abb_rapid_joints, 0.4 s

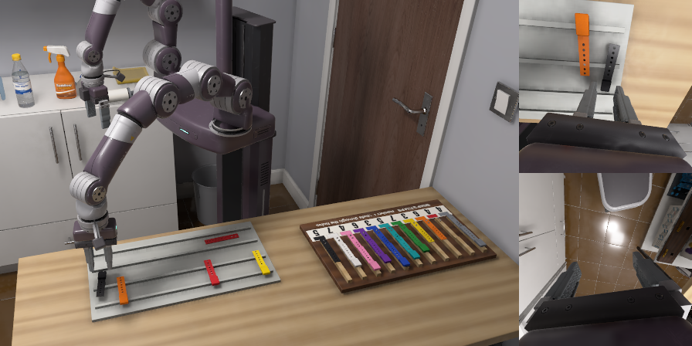R joints 3 -8 36 123 0 28 -3, 308 -202 177, 0 0 -100, 0 100 0, 94. L joints 15 59 16 55 0 50 -134, 575 325 62, 1 0 -100, 88 -48 1, 32. Torso joints 718. Base. Camera 933 1305 950, -57 -63 -53, -76 65 3
T_ROB_R: MoveAbsJ [3.0,-7.6,35.9,122.9,-0.4,28.4,-2.6], vmax, fine, tool0;
T_ROB_R: g_MoveTo 94.0;
T_ROB_L: MoveAbsJ [14.9,58.8,15.9,54.7,0.3,50.2,-133.8], vmax, fine, tool0;
T_ROB_L: g_MoveTo 31.8;
Set_torso [717.7];
Set_base [0.0,0.0,0.0];

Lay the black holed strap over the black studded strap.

T_ROB_R: MoveAbsJ [3.0,-7.8,35.7,122.9,-0.4,28.7,-2.6], vmax, fine, tool0;
T_ROB_L: MoveAbsJ [14.2,61.8,16.9,53.8,0.3,47.0,-133.1], vmax, fine, tool0;
